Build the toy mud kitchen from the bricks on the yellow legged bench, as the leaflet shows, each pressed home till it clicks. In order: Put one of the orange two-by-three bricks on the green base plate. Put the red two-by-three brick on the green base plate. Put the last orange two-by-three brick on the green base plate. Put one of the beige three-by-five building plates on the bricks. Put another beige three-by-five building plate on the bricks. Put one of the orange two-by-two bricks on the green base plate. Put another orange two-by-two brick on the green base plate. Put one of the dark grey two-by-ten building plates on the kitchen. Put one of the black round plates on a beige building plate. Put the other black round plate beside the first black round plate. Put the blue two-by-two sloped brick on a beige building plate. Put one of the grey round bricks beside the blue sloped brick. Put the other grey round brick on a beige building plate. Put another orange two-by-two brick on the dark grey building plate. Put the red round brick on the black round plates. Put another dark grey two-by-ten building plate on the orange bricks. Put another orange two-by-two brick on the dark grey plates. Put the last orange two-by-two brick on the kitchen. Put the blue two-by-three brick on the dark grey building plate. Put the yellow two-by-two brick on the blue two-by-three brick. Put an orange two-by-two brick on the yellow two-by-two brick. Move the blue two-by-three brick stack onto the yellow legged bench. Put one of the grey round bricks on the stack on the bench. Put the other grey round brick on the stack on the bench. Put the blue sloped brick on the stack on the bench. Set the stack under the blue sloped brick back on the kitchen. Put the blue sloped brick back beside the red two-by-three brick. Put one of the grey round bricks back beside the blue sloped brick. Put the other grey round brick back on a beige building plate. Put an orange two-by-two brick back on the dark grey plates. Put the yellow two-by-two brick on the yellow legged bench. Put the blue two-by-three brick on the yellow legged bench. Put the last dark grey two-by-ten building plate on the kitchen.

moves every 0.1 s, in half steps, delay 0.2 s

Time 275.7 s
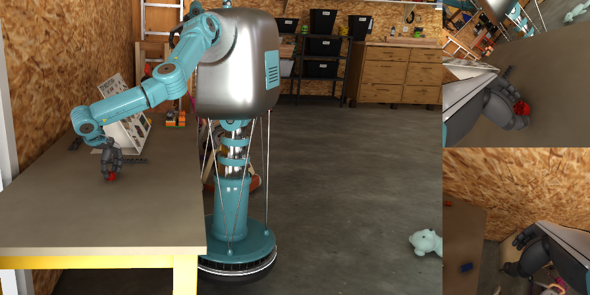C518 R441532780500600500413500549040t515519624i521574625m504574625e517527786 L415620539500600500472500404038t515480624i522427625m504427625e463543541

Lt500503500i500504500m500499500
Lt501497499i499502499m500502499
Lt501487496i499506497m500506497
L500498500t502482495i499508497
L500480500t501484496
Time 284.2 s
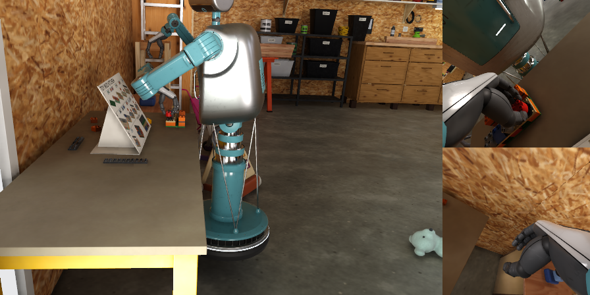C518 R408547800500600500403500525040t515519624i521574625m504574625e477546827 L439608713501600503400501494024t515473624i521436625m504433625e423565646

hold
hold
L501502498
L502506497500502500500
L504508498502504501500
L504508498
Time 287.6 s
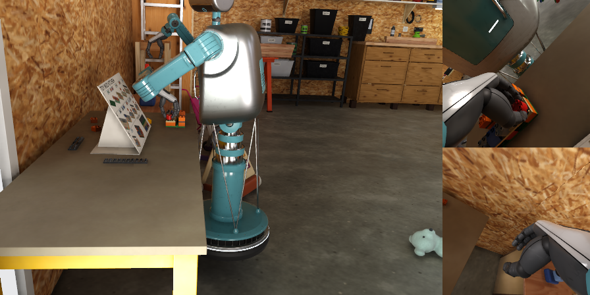C518 R408547800500600500403500525040t515519624i521574625m504574625e477546827 L440612713500600503400500497023t515473624i521437625m503434625e425567645

Lt500501499i500498500m500498499
Lt500502500i500498500m500498500
Lt500506500i500493500m500494500
L500496500i500493501
L500480500t501503501
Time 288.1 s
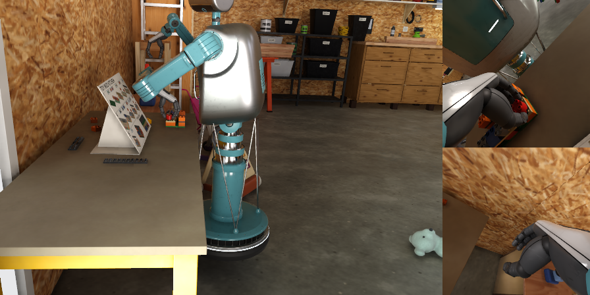C518 R408547800500600500403500525040t515519624i521574625m504574625e477546827 L439612713500600503400500497029t515476623i522434624m503431625e425567645

L498462496500498500500m501499500
L495452471500484500500i499499500
L490452441500466500500
L486466415500454500500i500499500
L483484402500450500500
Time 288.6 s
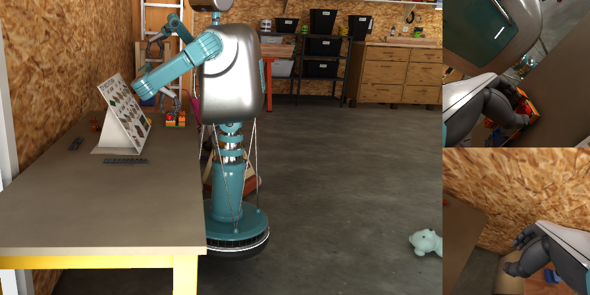C518 R408547800500600500403500525040t515519624i521574625m504574625e477546827 L439605711500600503400500493039t515481625i521427625m504426625e423565642

L483496395500450497500
L483500395500448497500
L484504401498450499500
L486508408500454500500
L489512427500464500500e553464417
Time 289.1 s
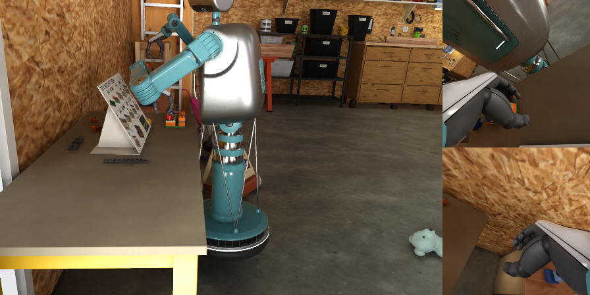C518 R408547800500600500403500525040t515519624i521574625m504574625e477546827 L435601685499600503414501450040t515481625i521426625m504426625e432563608

L492512453500476500500
L495510478498488499500
L498504493
hold
hold
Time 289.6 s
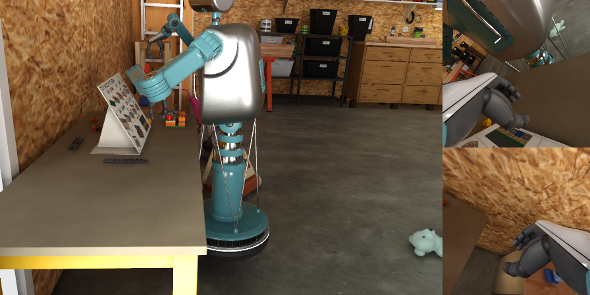C518 R408547800500600500403500525040t515519624i521574625m504574625e477546827 L432603669498600502431501427040t515481625i521426625m504426625e444556589

hold
Lt500504500i499495501m500504498
Lt500513501i498485502m500517488
Lt500524500i496477500m501529468
Lt500524499i495478498m502524459
Lt500520497i496483496m502512465
Li498491498m501502481
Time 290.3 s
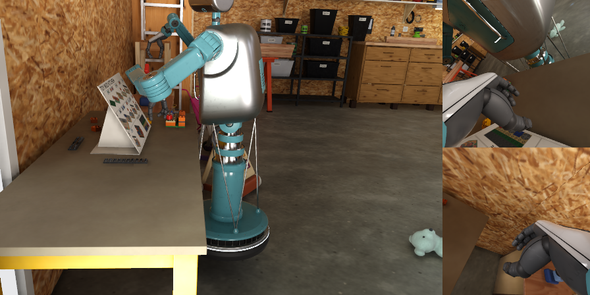C518 R408547800500600500403500525040t515519624i521574625m504574625e477546827 L432603669498600502431500427050t515493626i519411627m505445611e443556589

Lt500505499m500500492
hold
hold
hold
Le512520504
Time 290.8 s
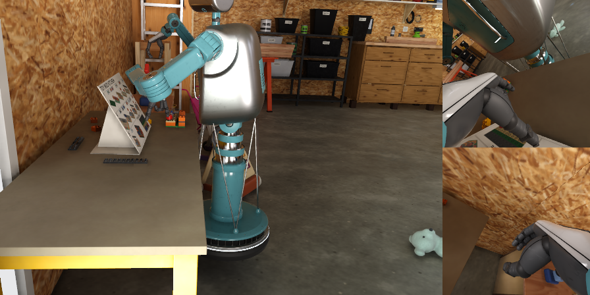C518 R408547800500600500403500525040t515519624i521574625m504574625e477546827 L432603669498600502431500427072t515513623i516394624m506456575e443556589

Le521542512
Le526554518
Le529558525
Le531558529
Le530560536
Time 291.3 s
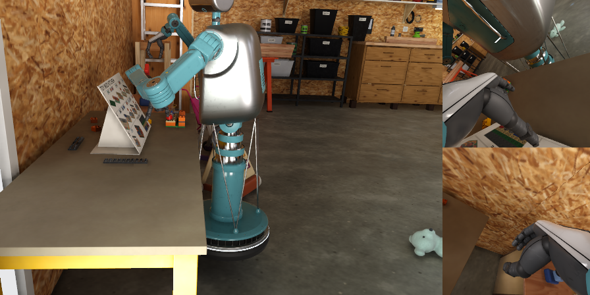C518 R408547800500600500403500525040t515519624i521574625m504574625e477546827 L432603669499600502431501427072t515512623i516395624m506456575e447563591

Le532560543
Le532560550
Le530554552
Le520534536
hold
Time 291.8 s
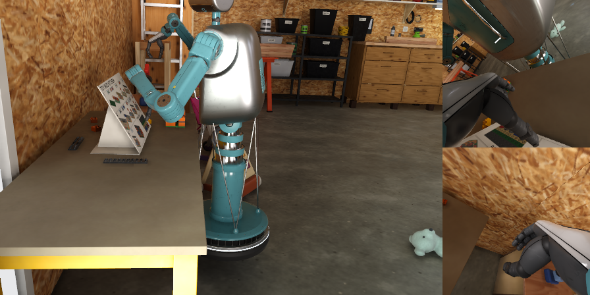C518 R408547800500600500403500525040t515519624i521574625m504574625e477546827 L432603669499600502431501427072t515512623i516395624m506456575e455578602

hold
hold
hold
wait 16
L502494481500496500500t500493502i500510502e505486474
L507488459500492500500t500487501i500516501e510466442
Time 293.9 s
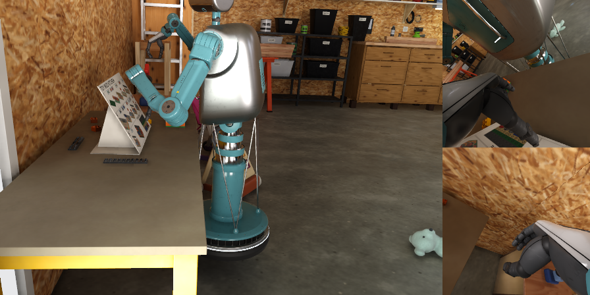C518 R408547800500600500403500525040t515519624i521574625m504574625e477546827 L432603669498600502431500427072t515512623i516395624m506456575e458583606

L509482433500488500500t500487501i500515497e521440409
L510476416500484500500t500490500i499511491e538430403
L511470405500482500500i500511484e558430411
L512470400500482500500t500498497i501511486e568432424
L511472399500482500500t500495493i500503492e574436439
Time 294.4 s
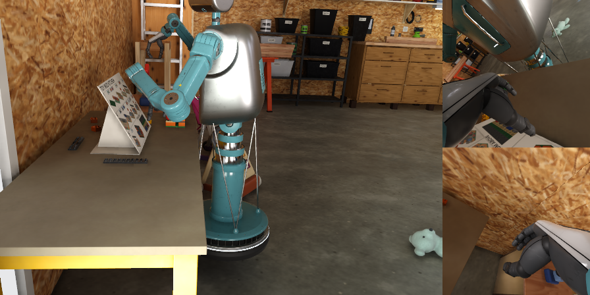C518 R408547800500600500403500525040t515519624i521574625m504574625e477546827 L434599656498600502438500422048t515497626i515414621m506456575e462572590

L512472400498482499500t501489485i501503497e576452458
L512470400498482499500t500489484e574462471
L512470400498482499500t500492491i500500499e568472482
L511472399498480499500t499497502i500506499m500500498e564470487
L512472397500480497500t500502500i500501500m501500500e560462486
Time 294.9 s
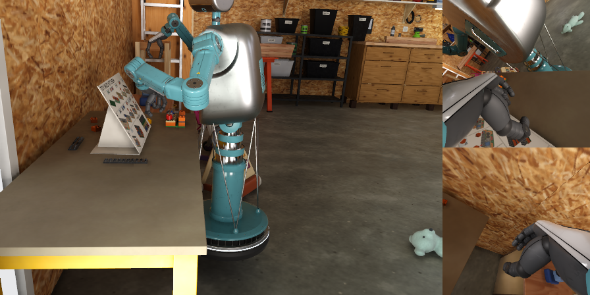C518 R408547800500600500403500525040t515519624i521574625m504574625e477546827 L437591630497600502452500412031t516486612i516424608m506456575e482557575

L515472397498482496500t501499496m500500501e550456486
L512472397497482498500t501499495m500500501e541460489
L512472397497480498500t500498497e537458491
L510474396498480499500e528466494
L503482396498480499500e511480496
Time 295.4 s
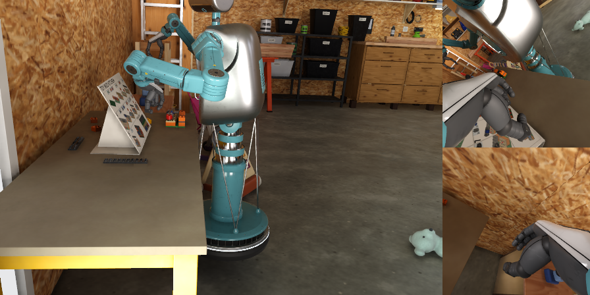C518 R408547800500600500403500525040t515519624i521574625m504574625e477546827 L440583603498600501467501405027t516483607i517425607m506456575e497548572

L494494398498480499500e494488495
L473518415497482498500
L454544438497482498500
L441566474498480499500
L436578503498480499500
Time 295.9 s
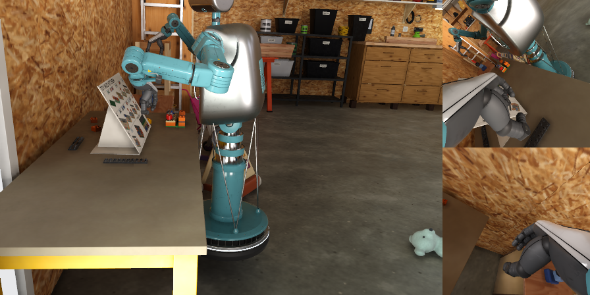C518 R408547800500600500403500525040t515519624i521574625m504574625e477546827 L438580578498600501484501401026t516482606i517425607m506456575e498542570

L438584520498480499500
L443588524497480500500
L454590520499480502500
L466588514500482500500
L481576508500486500500
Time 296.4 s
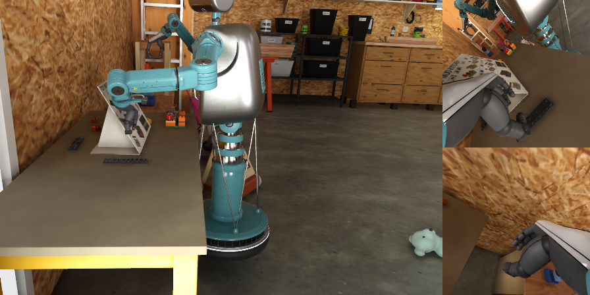C518 R408547800500600500403500525040t515519624i521574625m504574625e477546827 L422599578500600500501500400026t516482606i517425607m506456575e486540569

L493556502
L499530502499496502500
hold
hold
hold
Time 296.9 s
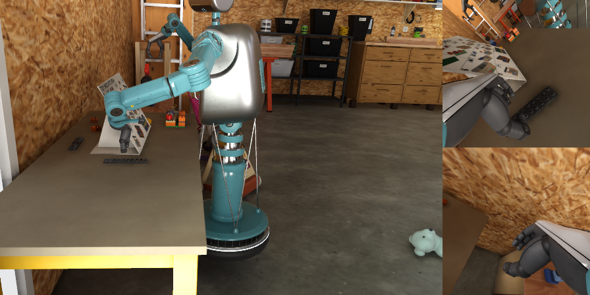C518 R408547800500600500403500525040t515519624i521574625m504574625e477546827 L417615580500600500511500401026t516482606i517425607m506456575e480542569

L501514498
L501528498500502500500
L500538500
L500542500
L500536500
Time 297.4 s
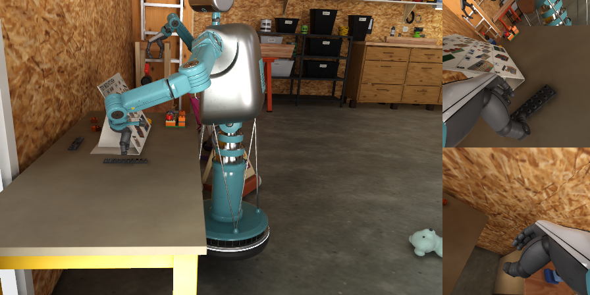C518 R408547800500600500403500525040t515519624i521574625m504574625e477546827 L417618580500600500511500401026t516482606i517425607m506456575e479543570

L500526500
L500518500e490508503
L500516500
L500510500500500500500
hold
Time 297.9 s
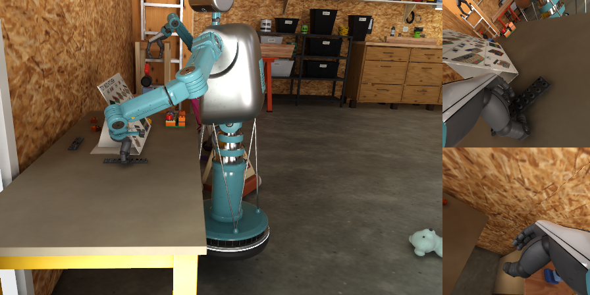C518 R408547800500600500403500525040t515519624i521574625m504574625e477546827 L417627580500600500511500401026t516482606i517425607m506456575e477548571

Li499499501
Lt501498500i500502501
Lt501496500i500504501
Lt501496500
Lt500497500i500504501
Lt500498500i500504501
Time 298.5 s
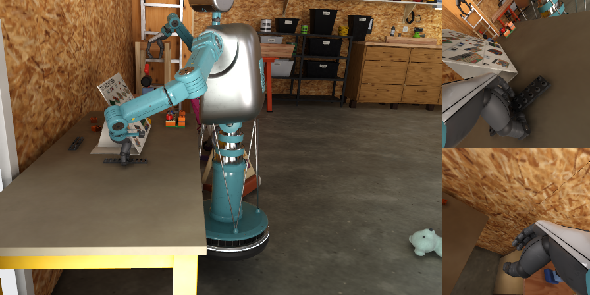C518 R408547800500600500403500525040t515519624i521574625m504574625e477546827 L417627580500600500510500401024t517480606i517427607m506456575e477548572

Li500504501
L501504498500500500500t500497500i500504501
Lt500496500i500504501
Lt500501500i500500501
Lt500499499i500502499m500500499
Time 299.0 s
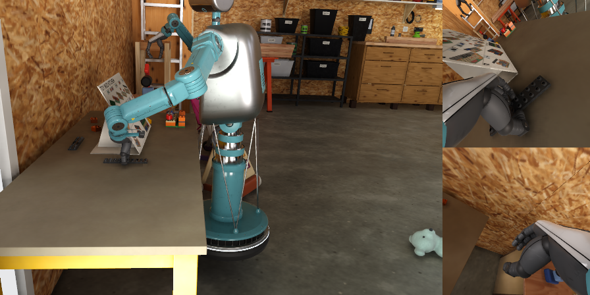C518 R408547800500600500403500525040t515519624i521574625m504574625e477546827 L417627580500600500510500401017t517476606i517433607m506456574e477548572

Lt501497499i501504499m500500497
Lt501495499i501505499
Lm500500497
L501498498t500495499i500506499m500500497
L501490498m500500497
L500484500i501506498m500500497
L502480501
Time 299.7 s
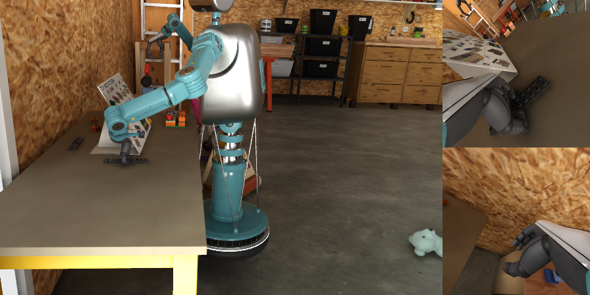C518 R408547800500600500403500525040t515519624i521574625m504574625e477546827 L417627580500600500510500401016t517475606i517433607m506456570e477548572

L500472500m500500497
L500460500
L500442500m500500497
L500430500
L501438498m500499498
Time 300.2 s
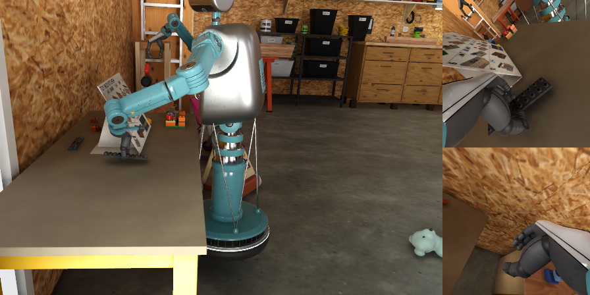C518 R408547800500600500403500525040t515519624i521574625m504574625e477546827 L417621580500600500511500401016t517475607i517433608m506456566e478543570

L503456500
L500478500
L500492500
hold
hold
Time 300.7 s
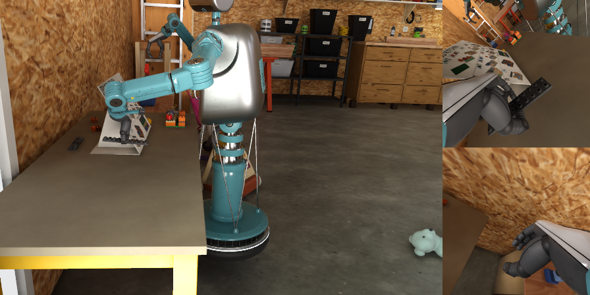C518 R408547800500600500403500525040t515519624i521574625m504574625e477546827 L417607580499600500511500401016t517475607i517433608m506455564e482540569

B499500500
B490498500
B476494500
B463490500
B458488501
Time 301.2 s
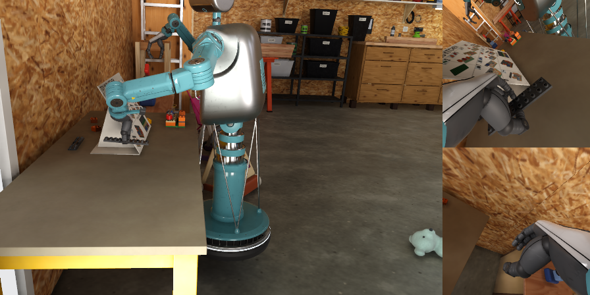C518 R410548800500600500403500525040t515519624i521574625m504574625e478546827 L420608580500600500510500401016t517475607i517433608m506455564e484540569

B463489501
B476493500
hold
hold
hold
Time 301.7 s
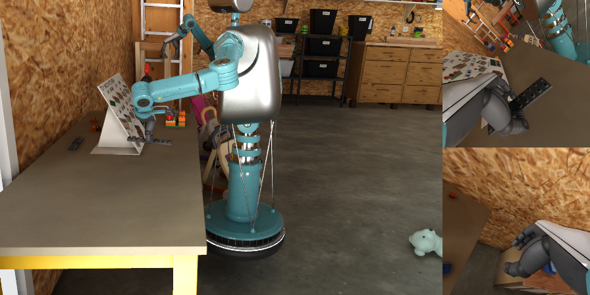C518 R430547802499600500403499525040t515519624i521574625m504574625e497546829 L439607582499600500511500401016t517475607i517433608m506455564e503540571

hold
hold
hold
hold
hold
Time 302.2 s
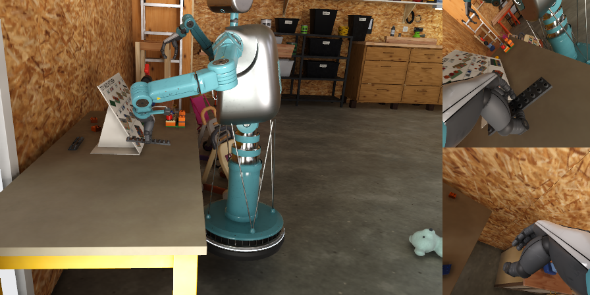C518 R428547802500600500403500525040t515519624i521574625m504574625e497546829 L438607582500600500511500401016t517475607i517433608m506455564e503540571

hold
Le502518504
Le507538511
Le508552516
Le505556519
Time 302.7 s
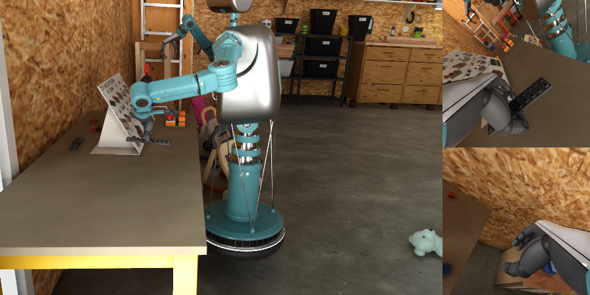C518 R428547802500600500403500525040t515519624i521574625m504574625e497546829 L438607582500600500511500401016t517475607i517433608m506455564e503541571

Le500556523
Le496556525
Le492556529
Le491550528
hold
